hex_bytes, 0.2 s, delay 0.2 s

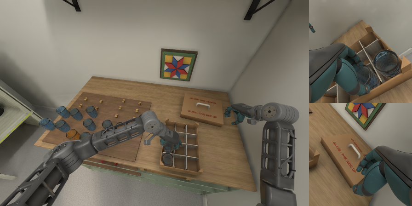R 413 539 340, 0 100 0, -17 0 99, 34, tips 15 22 124, 23 71 125, 6 71 125, -10 41 67. L 81 631 230, 0 100 0, -98 0 18, 47, tips 15 -14 124, 23 -76 125, 6 -76 125, -10 -43 56. Base. Camera 1573, 0 76 64, 100 0 0

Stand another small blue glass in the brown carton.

800800800800800800A528008008008008008008008008008008008008008008008008008005238078728008027788018007778027FF802813800800800
